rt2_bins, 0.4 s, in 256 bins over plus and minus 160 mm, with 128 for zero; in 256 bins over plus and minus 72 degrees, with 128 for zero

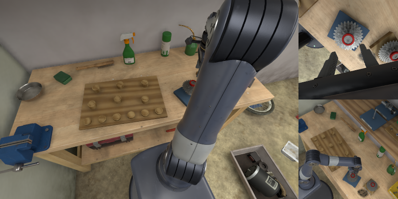R 415 -255 201, 1 0 -100, 90 -44 1, 54. Camera 9 131 668, 55 -17 -82, -30 -95 0

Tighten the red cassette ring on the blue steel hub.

0 129 128 81 128 128 127 131
